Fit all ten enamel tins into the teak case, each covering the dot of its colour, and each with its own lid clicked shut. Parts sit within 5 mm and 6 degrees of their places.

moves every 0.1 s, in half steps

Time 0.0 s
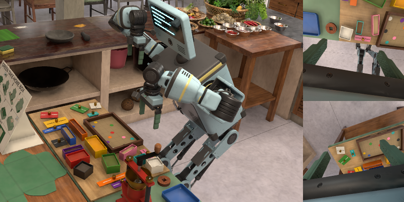C529 R497684693500600500548500412110e471658760 L517705579501600500451500587110e588672563

hold
R500494500e480522478 L500494500e489520492
R502480501e461544451 L501478503e472544485
R500466500e474518461 L500466500e468536487
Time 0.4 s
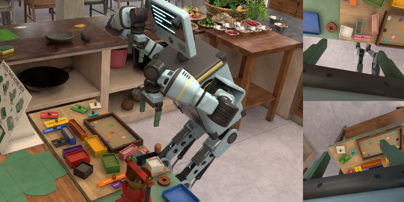C529 R497681693500600500548500412110e467662755 L517701579501600500451500587110e585676562

R498460499e496480486 L499462497e484500496
R502466501e503468499 L502466501e497476501
R502482501e502480501 L502480501500500500500e499482502
R498496499 L498498499
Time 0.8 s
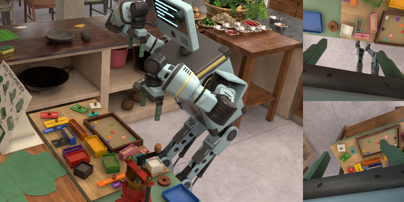C529 R497675693500600500548500412110e466658753 L517695579501600500451500587110e583674561

hold
hold
hold
hold
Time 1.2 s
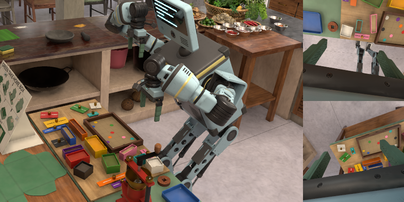C529 R497675693500600500548500412110e466658753 L517695579501600500451500587110e583675561

R500500500500500500460 L509498505
R498500499500500500460e505490507 L523500513499500502500e524490497
R500500500500500500460 L545498522e548480496
R502498501500500500460 L565498531e562482495
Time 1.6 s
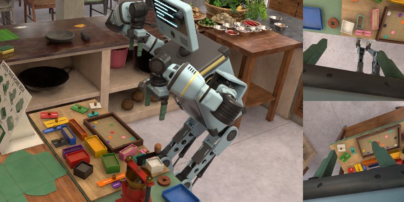C529 R497675693500600500548500412070e467657754 L524695582500600500451500587110e588673561

R502500501500500500460 L576500537e562492495
R500500500500500500467 L579500539e560504494
L577500538e555508496
L570498534e547506498
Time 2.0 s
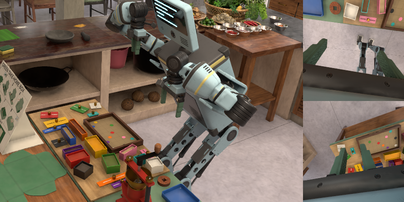C529 R497675693500600500548500412030e467657754 L541696591499600500451500587110e602673560

L552498526
L532500517
L514500508
hold
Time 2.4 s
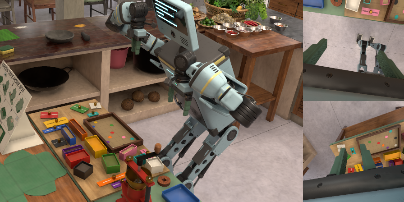C529 R497675693500600500548500412030e467657754 L547695594500600500451500587110e607673560

hold
hold
B500501506
B500503517
B501505530
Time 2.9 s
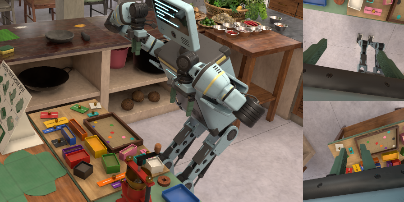C529 R497675691500600500550500413030e466657751 L549695593500600500449500586110e610673560

B501506540
B501508550
B500510559
B500511566
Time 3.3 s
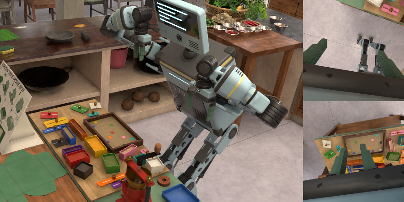C529 R503675672500600500564500423030e462657729 L571695584500600500435500576110e633673561

B501511571
B501512575
B501512576
B501512576
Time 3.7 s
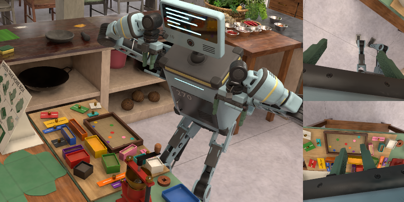C529 R515675648500600500580500440030e462657696 L601695579500600500419500559110e666673571

B501512573
B500511568
R500500500 B500510561
B501509553
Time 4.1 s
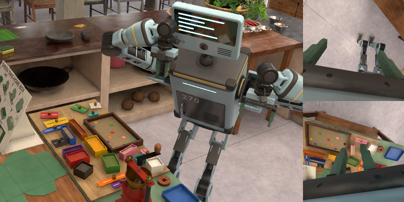C529 R530675631500600500591500457030e468657666 L629695580500600500409500542110e695673586

B501507544
B500505534
B500504522
B500502510
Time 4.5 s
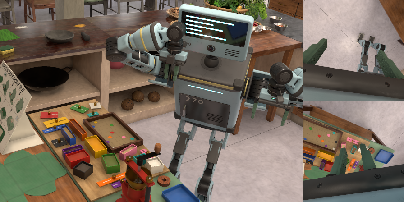C529 R538675624500600500594500466030e475657651 L641695583500600500406500533110e708673596

hold
hold
hold
hold
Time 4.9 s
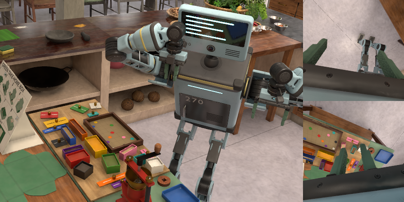C529 R538675624500600500594500466030e475657650 L640695583500600500406500533110e708673596

hold
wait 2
E495502
E474510
E443522
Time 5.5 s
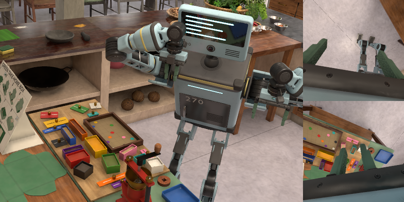C529 R538675624500600500594500466030e475657650 L641695583500600500406500533110e708673596

E409534
E386543
E378546
E389542
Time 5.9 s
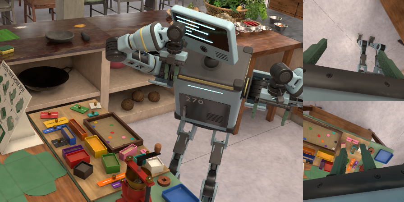C529 R538675624500600500594500466030e475657650 L641695583500600500406500533110e708673596

E416532
E451519
hold
hold
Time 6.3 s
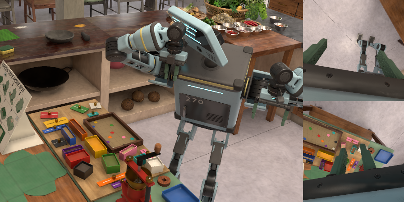C529 R538675624500600500594500466030e475657650 L641695583500600500406500533110e708673596

hold
hold
hold
hold
R487508503500506500500e489496517
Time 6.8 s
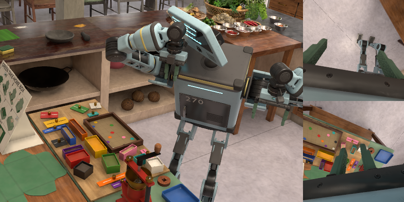C529 R538675624500600500594500466030e475657650 L641695583500600500406500533110e708673596

R471516504500514500500e475496537
R445530507500526500500e460512549
R424544509500536500500e447532558
R412552512500540500500e441546565
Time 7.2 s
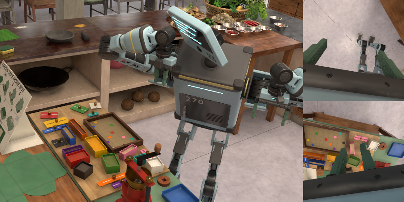C529 R527681625500600500586500449030e466660660 L641695583500600500406500533110e708673596

R404554513500544500500e445550571
R403554512502546501500e453550573
R403554512501546503500e458550575
R404556513499544502500e467548575
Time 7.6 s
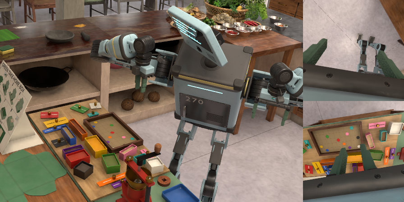C529 R503695628500600500561500421030e455671677 L641695583500600500406500533110e708673596

R404556513500544500500
R404556513500546500500
R404554513501546503500
R404554513501544503500
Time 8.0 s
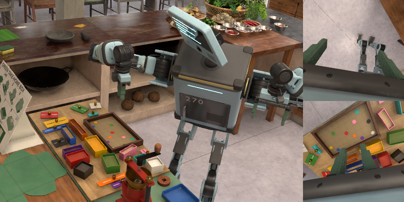C529 R482707631500600500530500405030e450682693 L641695583500600500406500533110e708673596

R404554513499544502500
R404556513499546502500
R407554512499544502500
R405554511500544500500
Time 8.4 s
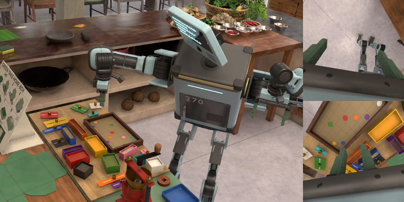C529 R461720634500600500496500400030e450689705 L641695583500600500406500533110e708673596

R405556511500546500500
R404556513501546503500
R404554513501544503500
R405554511499544502500
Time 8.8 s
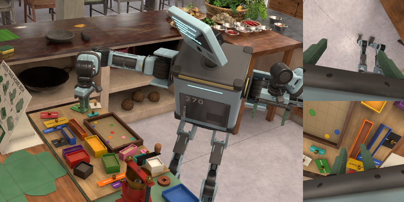C529 R442730636500600501466501406030e450692710 L641695583500600500406500533110e708673596

R405556511499544502500
R405556511499544502500
R406554510499544502500
R411552508499542502500
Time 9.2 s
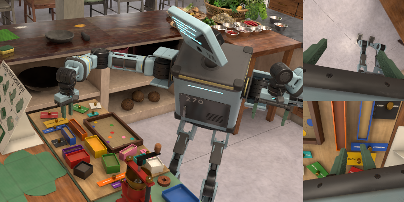C529 R418744639501600501433501426030e450694709 L641695583500600500406500533110e708673596

R421546506499538502500
R440534504499528502500
R463520502499518502500e495498482
R485508499e499494493
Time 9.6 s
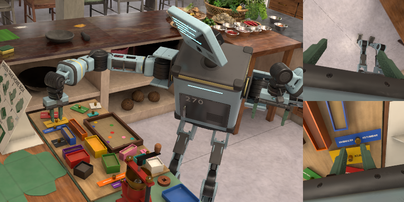C529 R407751641500600501420501439030e450695705 L640695583500600500406500533110e708673596

R497500496497502501500
R502500496
R501500498500500500500
R499502497
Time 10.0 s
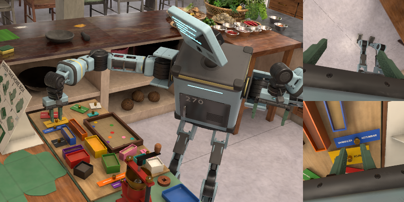C529 R407751640500600500420500440030e450695704 L641695583500600500406500533110e708673596

R497516492
R495532488500502500500
R494538490
R496538494
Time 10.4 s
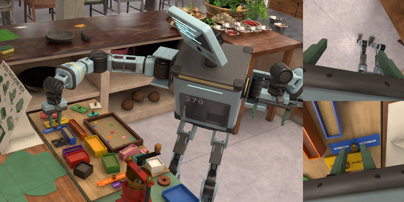C529 R406758638500600500419500441030e449696702 L641695583500600500406500533110e708673596

R499528497
R500516500
R500506500
hold
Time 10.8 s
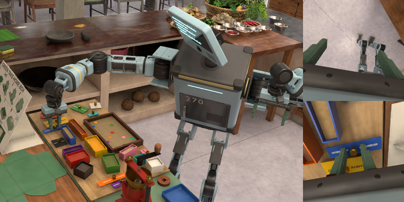C529 R406761638500600500419500441030e449697701 L641695583500600500406500533110e708673596

hold
R500500500500500500470
hold
hold
hold
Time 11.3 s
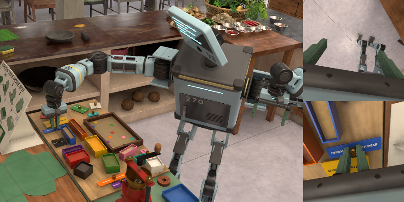C529 R406761638500600500419500441013e449697701 L641695583500600500406500533110e708673596

hold
hold
R501482498500502500500
R501462498500504500500
R504440496500512500500
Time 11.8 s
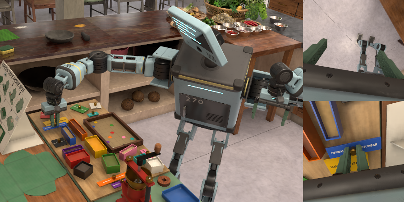C529 R406755638500600500418500443013e449696701 L641695583500600500406500533110e708673596

R511430492500526500500
R518444486500542500500
R524470483500554500500
R526488479501562503500
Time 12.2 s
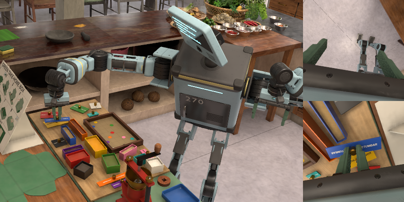C529 R409745635500600500405500469013e449694701 L641695583500600500406500533110e708673596

R528498480501564503500
R528500480500566500500
R528500480498566499500e499494497
R528500480499564502500e500492496
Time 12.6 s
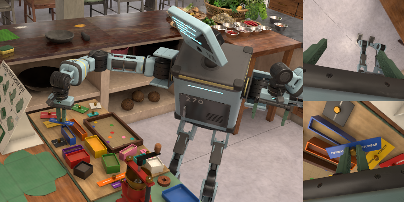C529 R416745630500600500403500524013e449694700 L641695583500600500406500533110e708673596

R528500480499564502500
R529502481500566500500
R528500480500566500500
R525500481500562500500
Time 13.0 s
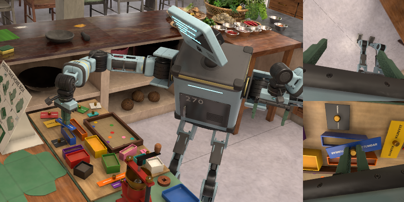C529 R422745626500600500426500567013e449694698 L641695583500600500406500533110e708673596

R523500485500554500500
R517500488500540500500
R511500492500524500500
R504500496500512500500
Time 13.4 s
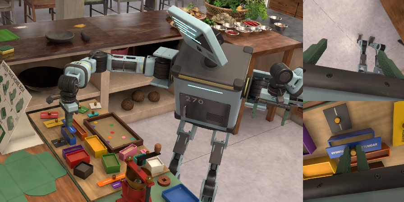C529 R426745624500600500446500584013e449694697 L641695583500600500406500533110e708673596

hold
hold
hold
R499512497498498499500
R498522495
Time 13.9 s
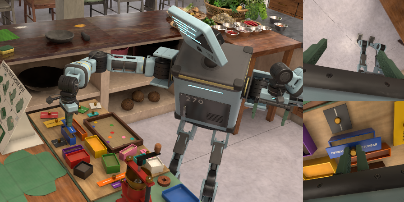C529 R426746623501600500446501584013e449694697 L641695583500600500406500533110e708673596

R498524495
R499524497
R498524499498500499500
R500524500
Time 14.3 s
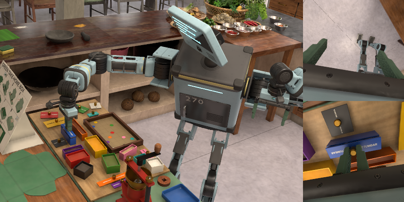C529 R425751623501600499446501584013e449695696 L641695583500600500406500533110e708673596

R500526500
R499532502
R499536502
hold
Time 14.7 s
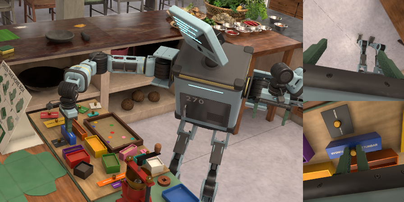C529 R425753622500600498446502584014e449696696 L641695583500600500406500533110e708673596

hold
R499512502
R501492503
R503458504503500499500e499482502
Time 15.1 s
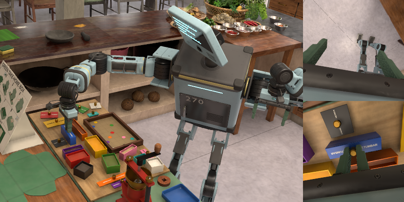C529 R425752623501600499446502584013e449696696 L641696583500600500406500533110e708673596

R510428507
R528434520501500503500
R546460538501498503500
R566482557
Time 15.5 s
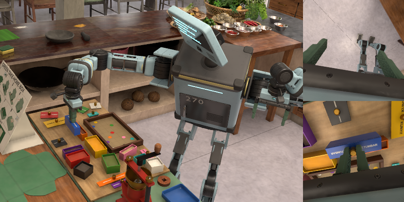C529 R431740627499600500445500584013e449693702 L641695583500600500406500533110e708673596

R581494567501498498500
R584504568
R575512559501498498500
R557510543
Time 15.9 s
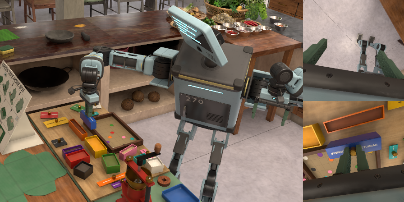C529 R448741642500600500444500583013e452694718 L641695583500600500406500533110e708673596

R533504528
R516502512
R505500503500500500500
R500500500
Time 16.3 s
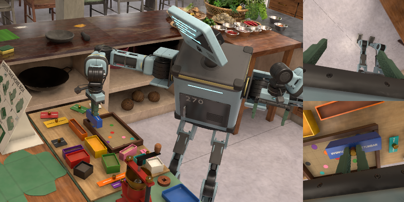C529 R453741645500600500444500583013e453694722 L641695583500600500406500533110e708673596

hold
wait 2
R505506503499500497500
R509514504
R507518504499500497500
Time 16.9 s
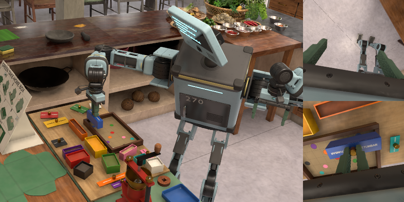C529 R454743646501600500444501583013e454695723 L641695583500600500406500533110e708673596

R502518501
R500520500
R497524501
R497522501
